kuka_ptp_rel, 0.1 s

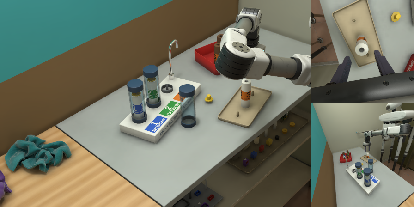R joints -69 110 81 136 70 81 -162, 566 -14 1011, 1 0 -100, 99 10 1, 54. Torso joints 666. Base. Camera -278 1194 1949, 61 -53 -59, -70 -71 -8

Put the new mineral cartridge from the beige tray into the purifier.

PTP_REL {A1 -0.06, A2 -0.26, A3 0.77, A4 0.27, A5 0.75, A6 -0.41, A7 -0.05}
